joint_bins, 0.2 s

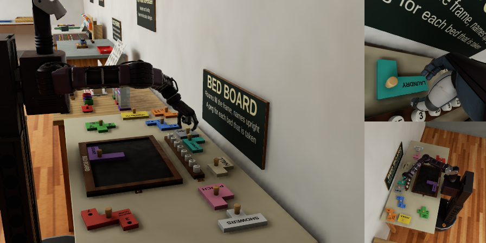R joints 96 20 -113 86 60 -81 112, 589 -82 88, 0 0 -100, 79 -61 0, 44, tips 13 11 105, 20 68 105, 6 68 105, -8 34 56, -17 33 50. Torso joints 626. Base. Camera 142 -1604 641, 26 91 -32, 96 -27 0

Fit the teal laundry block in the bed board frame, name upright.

128 129 128 130 128 128 129 139 128 128 128 128 128 128 128 128 128 128 128 128 128 128 128 128 143 144 132
